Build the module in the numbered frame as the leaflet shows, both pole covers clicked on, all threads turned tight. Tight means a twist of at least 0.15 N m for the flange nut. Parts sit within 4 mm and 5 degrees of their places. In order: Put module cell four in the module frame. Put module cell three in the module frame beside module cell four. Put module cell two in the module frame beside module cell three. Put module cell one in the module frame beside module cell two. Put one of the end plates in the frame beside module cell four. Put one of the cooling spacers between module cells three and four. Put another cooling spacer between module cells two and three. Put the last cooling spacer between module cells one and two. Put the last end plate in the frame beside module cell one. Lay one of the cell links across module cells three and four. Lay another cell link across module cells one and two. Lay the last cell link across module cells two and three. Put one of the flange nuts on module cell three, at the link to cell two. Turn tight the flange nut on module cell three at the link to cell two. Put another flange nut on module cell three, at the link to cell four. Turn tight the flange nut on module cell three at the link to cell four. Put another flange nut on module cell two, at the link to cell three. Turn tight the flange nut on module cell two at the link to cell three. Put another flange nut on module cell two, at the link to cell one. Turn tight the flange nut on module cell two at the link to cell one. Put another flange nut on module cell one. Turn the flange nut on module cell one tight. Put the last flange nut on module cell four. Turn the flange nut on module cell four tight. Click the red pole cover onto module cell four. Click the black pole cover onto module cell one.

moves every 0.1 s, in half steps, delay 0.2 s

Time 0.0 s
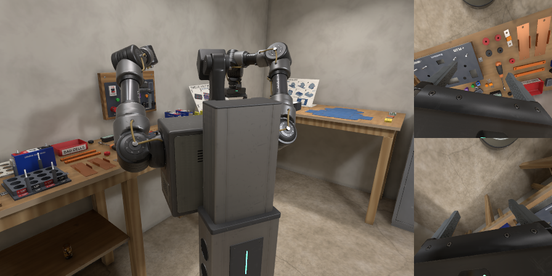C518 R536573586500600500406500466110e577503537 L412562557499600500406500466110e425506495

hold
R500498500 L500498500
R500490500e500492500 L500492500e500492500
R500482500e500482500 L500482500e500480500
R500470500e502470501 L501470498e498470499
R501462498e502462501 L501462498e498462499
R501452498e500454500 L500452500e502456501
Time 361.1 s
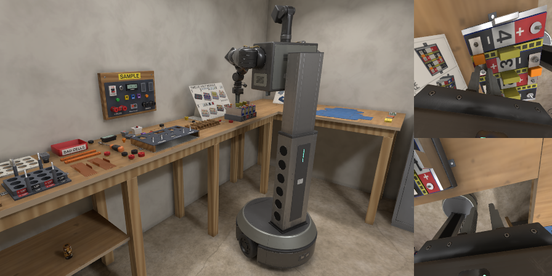C518 R629579780500600500565500576027e684485773 L564593772500600500559500419014e547501716

L500500500498384499500
L501500498498412499500
L500498500500446500486
L501500498499476502500
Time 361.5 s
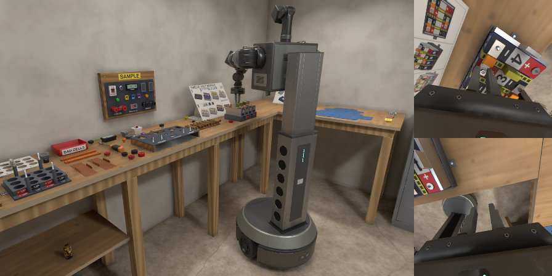C518 R629579780500600500565500576027e684485773 L564593772501600500597499476014e547506716

L498500499499492502500
hold
L501506498
L501518498
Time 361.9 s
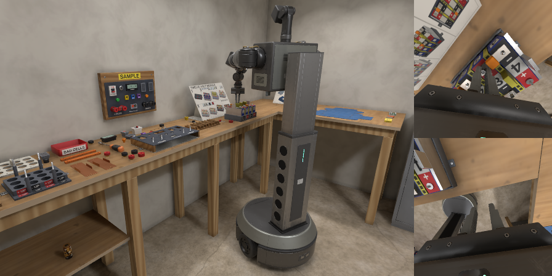C518 R629579780500600500565500576027e684485773 L564593772500600500599500483009e548506716

L501522498500520500500
L500524500500554500500
L500522500498582499500
L500522500498596499500
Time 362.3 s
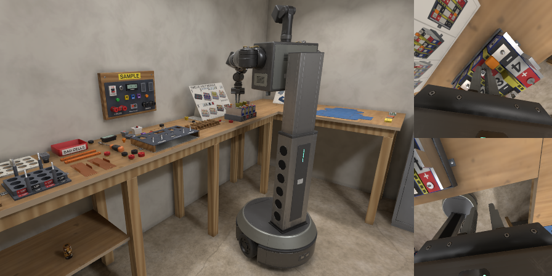C518 R629578780500600500565500576027e684485773 L564594772500600501596501471009e548506716

L498516499498580499500
L499506497498548499500
L499502497
hold
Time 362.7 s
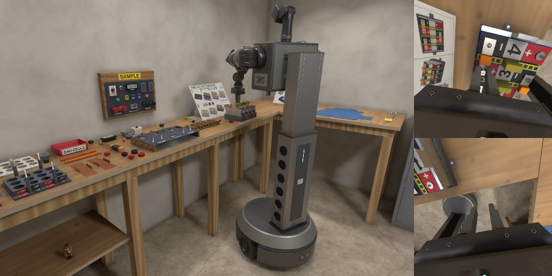C518 R629579780500600500565500576027e684485773 L564594772500600500571500429010e548503716

hold
hold
hold
L499502497500500500510
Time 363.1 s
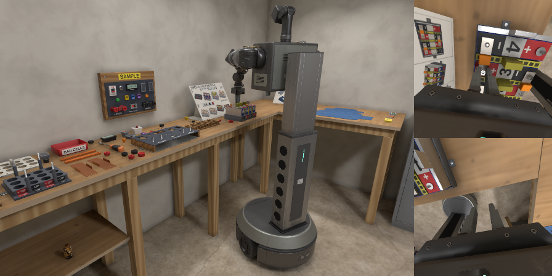C518 R629579780500600500565500576027e684485773 L564594772500600500570500428010e548503716

L499502497500500500504
hold
L500500500
hold
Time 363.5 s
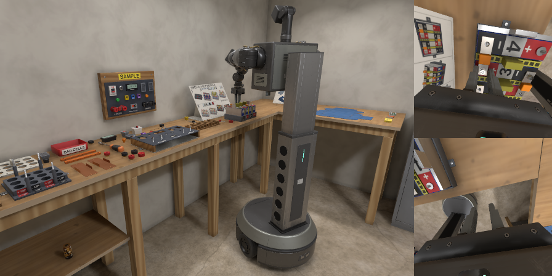C518 R629579780500600500565500576027e684485773 L564594772500600500570500428014e547503716

hold
L500498500500494500500
L500498500500452500500
L500498500500410500500
L500498500500404500500
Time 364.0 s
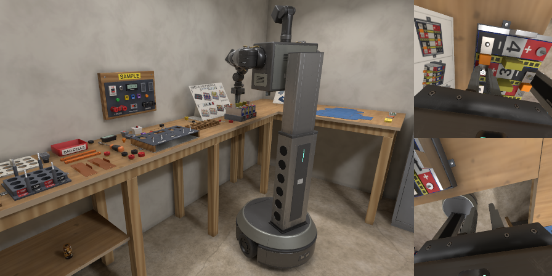C518 R629579780500600500565500576027e684485773 L564594772500600500576500435014e547503716

L500498500500428500486
L500498500500462500500
hold
hold
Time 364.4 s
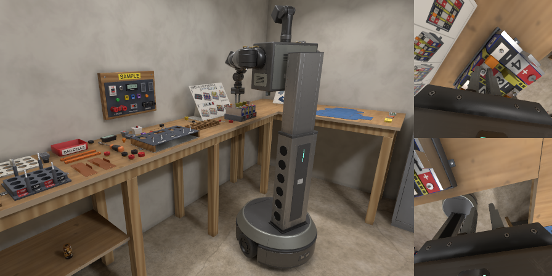C518 R629579780500600500565500576027e684485773 L564593772500600500598500481010e547506716

L501502498
L501512498
L501522498500506500500
L501524498500534500500
L500524500498566499500
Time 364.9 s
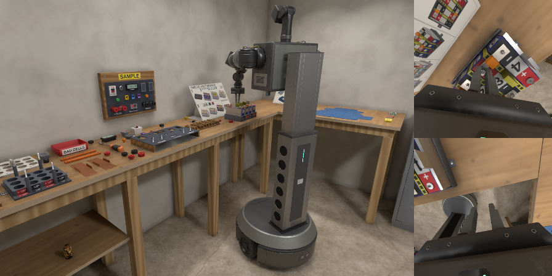C518 R629578780500600500565500576027e684485773 L564594772500600501598500478010e548506716

L500522500498586499500
L500520500498588499500
L500512500500562500500
L499504497500532500500
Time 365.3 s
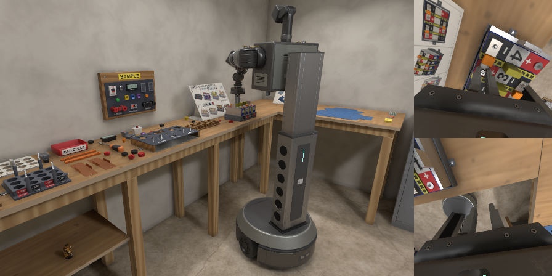C518 R629579780500600500565500576027e684485773 L564594772500600500575500434010e548504716

L499502497
hold
hold
hold
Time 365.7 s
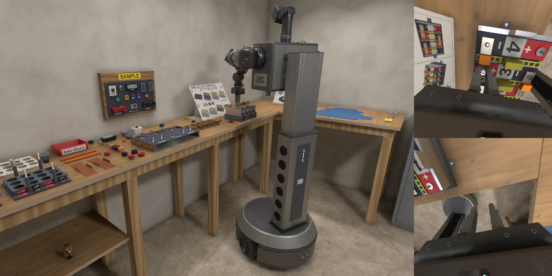C518 R629579780500600500565500576027e684485773 L564594772500600501570500428010e546502716

hold
L500502500498502499510
L500502500498502499504
hold
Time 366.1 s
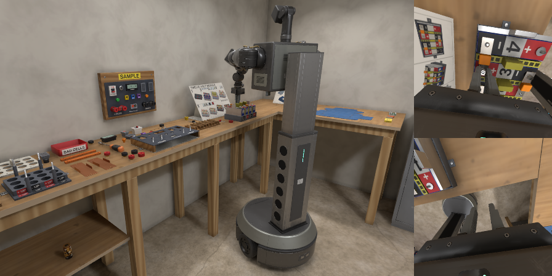C518 R629579780500600500565500576027e684485773 L564594772500600500570500428010e547502716

hold
hold
hold
hold
hold
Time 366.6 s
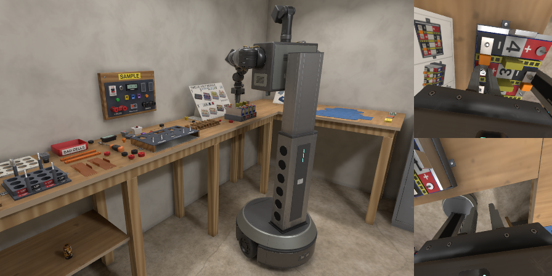C518 R629579780500600500565500576027e684485773 L564594772500600500569500428014e547503716

L499472497
L494446493500496500500
L467436476500478500500
L435450452500456500500
L405472432500438500500
L391488422500428500500e358478452
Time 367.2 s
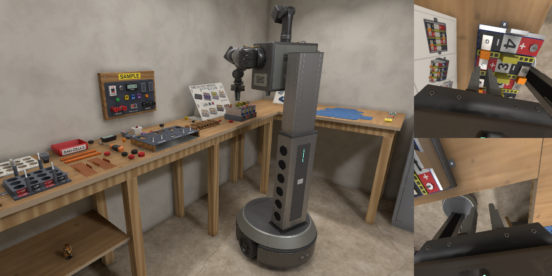C518 R630579780500600500565500576027e684485773 L561585770500600500575500434014e536495714

L386500418498424499500e362484441
L387500416498422499500e371488434
L388500414498422499500e381486427
L386500414498422499500e391486422
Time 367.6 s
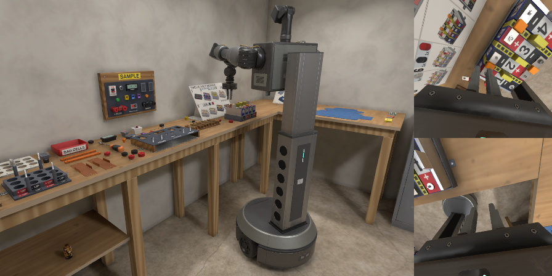C518 R629579780500600500565500576027e684485773 L537583753500600501598500481014e509491703

L385500415500422500500e398496416
L385500415500422500500
L386500418498422499500
L385502415498422499500e422500404
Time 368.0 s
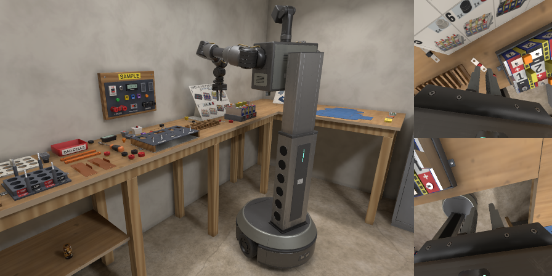C518 R629579780500600500565500576027e684485773 L515583737500600501594499533014e489490687

L387500416497422501500
L385500415499422502500
L387500416500422500500
L385502415500422500500
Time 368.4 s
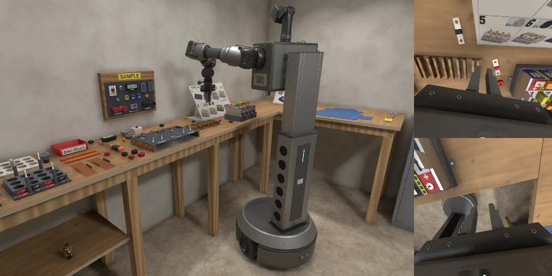C518 R629579780500600500565500576027e684485773 L496583723500600500570500571014e474491668

L384500417498424499500
L386500418498424499503e468504408
L387500416497424501500e476498415
L387500416499422502500e481492417
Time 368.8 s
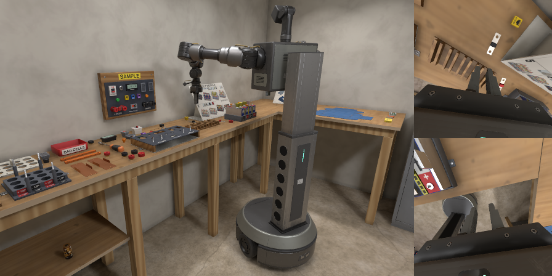C518 R629579780500600500565500576027e684485773 L471583705501600500520500598017e466493648

L387500416499422502500e485498423
L386498418500422500500e489504431
L384500417500424500500e491510441
L386500418500424500500
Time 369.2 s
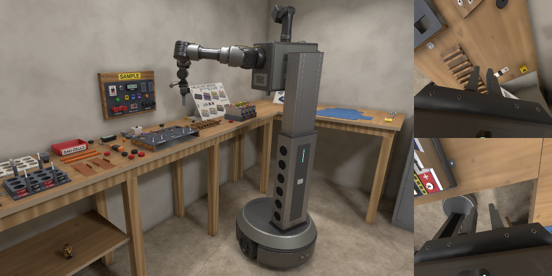C518 R629579780500600500565500576027e684485773 L452583691500600500474500597017e463493633

L392502420497426501500
L399504425497430501500
L422522443499446502500
L447546461499464502500
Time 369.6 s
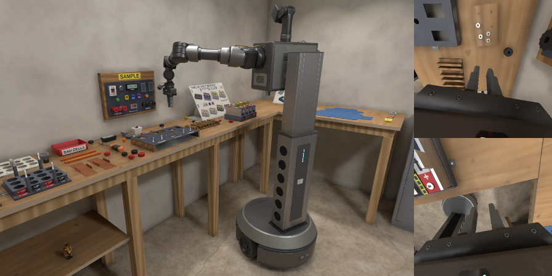C518 R629579780500600500565500576027e684485773 L431583675501600500431500572017e462496627

L473568483499482502500
L489576496
L499580502
L502578501
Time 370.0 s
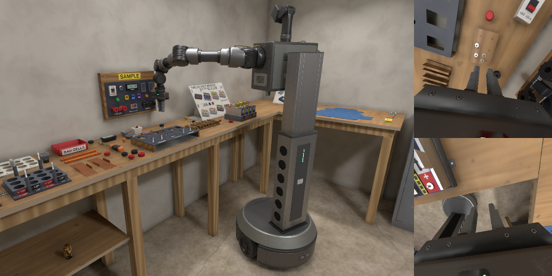C518 R629579780500600500565500576027e684485773 L421593668501600500416500555017e462502629

L503574499
L500562500
L500540500
hold
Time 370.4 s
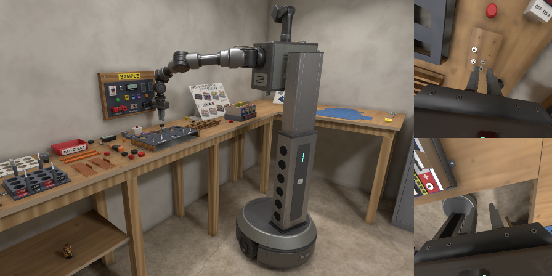C518 R629579780500600500565500576027e684485773 L421609668500600500416500555017e462510632

hold
hold
hold
hold
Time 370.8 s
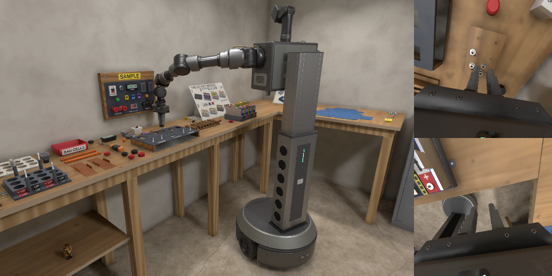C518 R629579780500600500565500576027e684485773 L421611668500600500416500555017e462512633

hold
L499518502500498500500
L499534502
L500540500500498500500
L498530499500498500500
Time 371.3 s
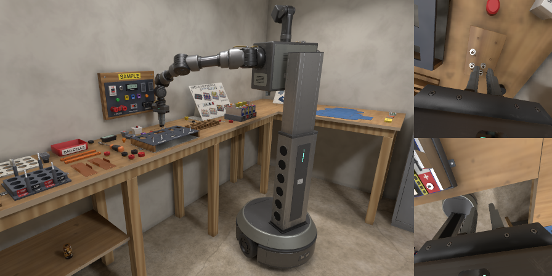C518 R629579780500600500565500576027e684485773 L421614669500600500416500554017e463514634

L500516500
hold
hold
L501500498500500500483
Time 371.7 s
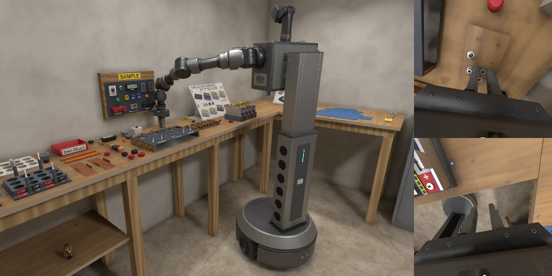C518 R629579780500600500565500576027e684485773 L421618669500600500416500553017e463516636

hold
hold
L500500500
hold
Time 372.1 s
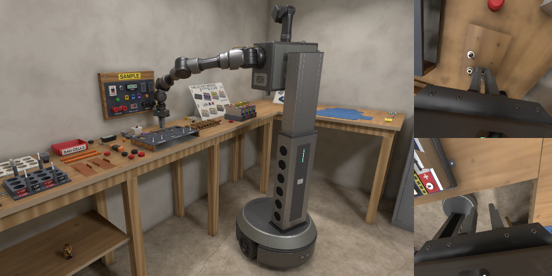C518 R629579780500600500565500576027e684485773 L421618669500600500416500554009e463516636

hold
L500476500e497476492
L502448501
L507416503
L521404506500498500500
L553408519500496500500
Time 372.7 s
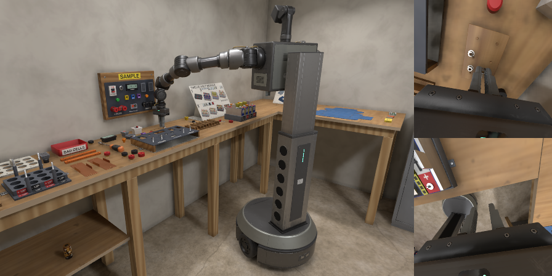C518 R629579780500600500565500576027e684485773 L421612669500600500416500554009e462510632

L587424530498494499500
L615448542498492499500
L628470547498490499500e498480488
L633486549501490498500e500488504
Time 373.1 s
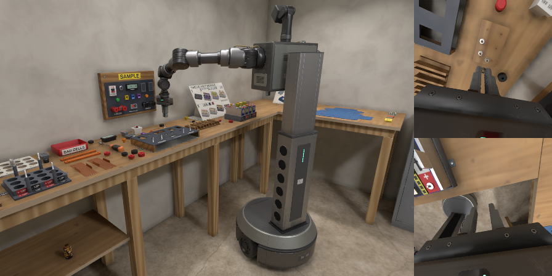C518 R629579780500600500565500576027e684485773 L432595673500600500414500551009e461502624

L635490550501490498500
L636492548501490498500
L637490550499490497500
L636490548499488497500e507492568
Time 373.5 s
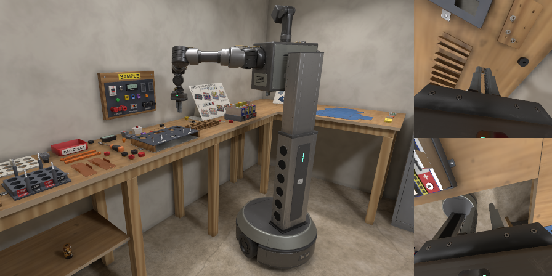C518 R629579780500600500565500576027e684485773 L460591683499600501410499544009e461500627

L637490550499488497500e515478588
L635490550501490498500e518476591
L637490550501490498500e526482603
L633488549501490498500e534488608
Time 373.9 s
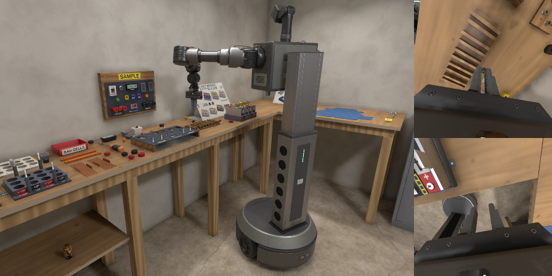C518 R629579780500600500565500576027e684485773 L486589692500600500407499538009e464497642

L635490550498490499500e547476624
L634488552498490499500e557474626
L631488555498490499500e567478624
L630488558501490498500e579488620
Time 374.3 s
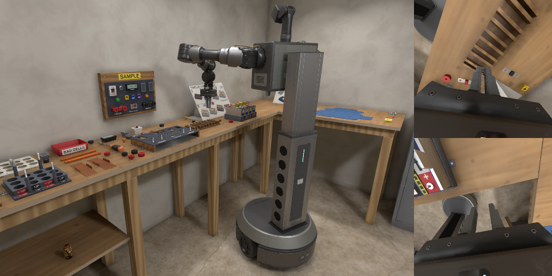C518 R629579780500600500565500576027e684485773 L508588701500600500405500532009e472493664

L626488563500490500500
L623488569500488500500
L622490572501488498500
L617488579501490498500
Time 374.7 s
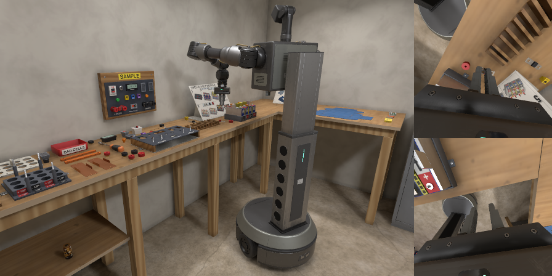C518 R629579780500600500565500576027e684484773 L536585714500600500403500525009e488491687

L616488583501490498500e608492580
L611488588502490501500e626468574
L607488588502490501500e626470563
L600494583502490501500
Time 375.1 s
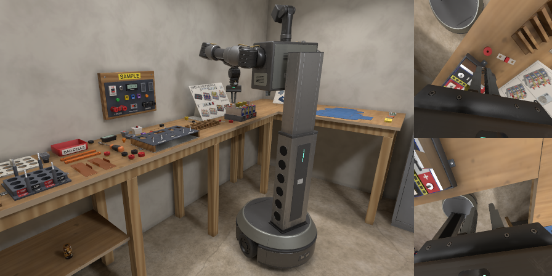C518 R629579780500600500565500576027e684485773 L555583728500600499402501519009e510489703

L588506572501492498500
L555528546
L523542522
L500536504
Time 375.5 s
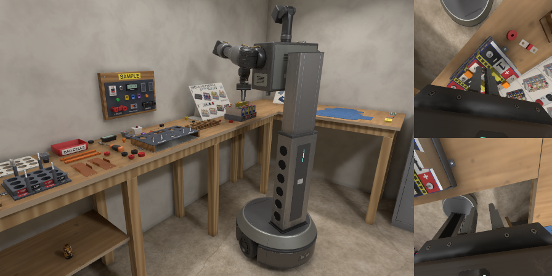C518 R629579780500600500565500576027e684485773 L574583743500600499401500513009e529490711

hold
L499502497
L501500498
hold
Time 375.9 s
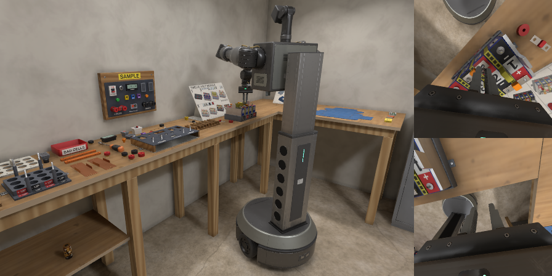C518 R629579780500600500565500576027e684485773 L575588744501600500401501513009e530494712

hold
hold
hold
hold
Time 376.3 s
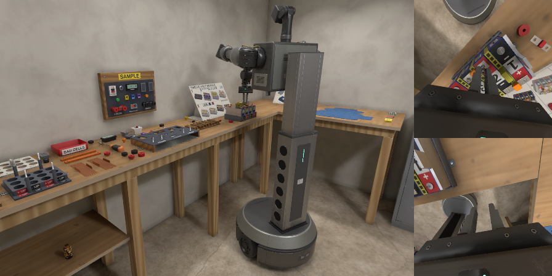C518 R629579780500600500565500576027e684485773 L575588744500600500401500513009e530494712

hold
L500508500
L499516502
L499522502499498502500
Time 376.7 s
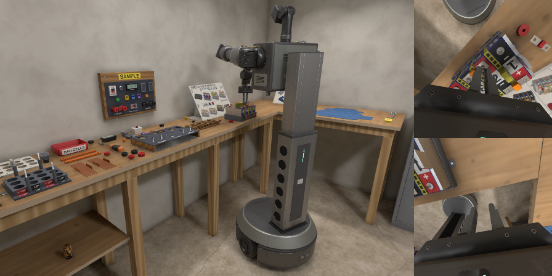C518 R629579780500600500565500576027e684485773 L575589744500600500401500513009e530494712

L499520502
hold
hold
hold
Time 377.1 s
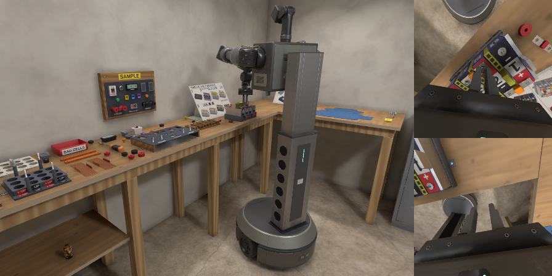C518 R629579780500600500565500576027e684485773 L575592745500600500401500512009e531497713

hold
hold
L499502497
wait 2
L499500497500548500500
L499500497500594500500
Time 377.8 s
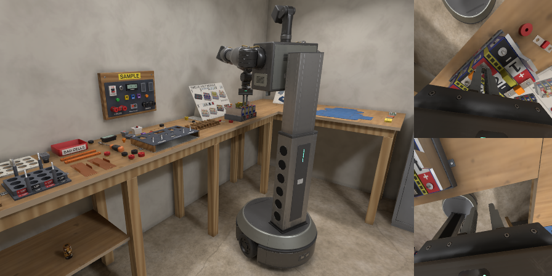C518 R629579780500600500565500576027e684485773 L575592745500600500401500512009e531497713

L499500497500626500500e513470501
L499500497500628500500
L499500497500630500500e523460501
L499500497500630500500
